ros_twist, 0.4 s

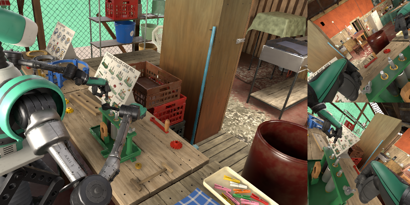R 447 -220 202, 25 23 -94, 84 44 33, 0, tips 21 44 80, 17 47 124, 6 43 75, -10 40 66, -22 38 60. L 496 22 204, 26 -23 -94, -84 42 -34, 0, tips 21 -44 80, 17 -48 125, 6 -43 74, -10 -41 66, -22 -38 60. Base. Camera -241 -866 840, 69 53 -49, 65 -76 8

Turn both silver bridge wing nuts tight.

right_twist: {linear: {x: 0.015, y: 0.001, z: -0.081}, angular: {x: 0.00, y: 0.01, z: -0.01}}
right_gripper: {position: 0.000}
right_thumb: {thumb_x: 0.000, thumb_y: 0.000, thumb_z: 0.000}
right_index: {index_x: 0.000, index_y: 0.000, index_z: 0.000}
right_middle: {middle_x: 0.000, middle_y: 0.000, middle_z: 0.000}
right_ring: {ring_x: 0.000, ring_y: 0.000, ring_z: 0.000}
right_little: {little_x: 0.000, little_y: 0.000, little_z: 0.000}
left_twist: {linear: {x: 0.015, y: -0.009, z: -0.081}, angular: {x: 0.00, y: 0.01, z: 0.00}}
left_gripper: {position: 0.000}
left_thumb: {thumb_x: 0.000, thumb_y: 0.000, thumb_z: 0.000}
left_index: {index_x: 0.000, index_y: 0.000, index_z: 0.000}
left_middle: {middle_x: 0.000, middle_y: 0.000, middle_z: 0.000}
left_ring: {ring_x: 0.000, ring_y: 0.000, ring_z: 0.000}
left_little: {little_x: 0.000, little_y: 0.000, little_z: 0.000}
cmd_vel: {linear: {x: 0.000, y: 0.000}, angular: {z: 0.000}}
